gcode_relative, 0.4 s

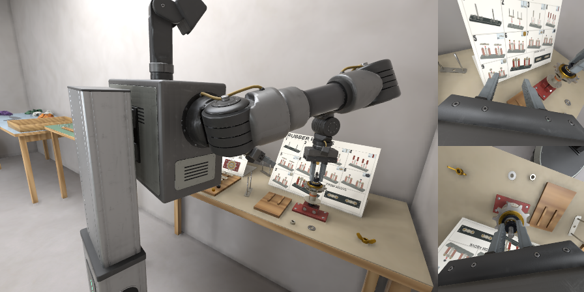R 576 -243 158, 0 -1 -100, -70 71 0, 23. L 574 -23 161, 76 -42 -49, -48 -88 0, 50. Base. Camera -235 -571 488, 64 72 -27, 76 -65 5

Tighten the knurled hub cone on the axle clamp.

T1 G91 G1 X0.0 Y0.3 Z0.0 A0.0 B0.0 C-2.9 S13.2
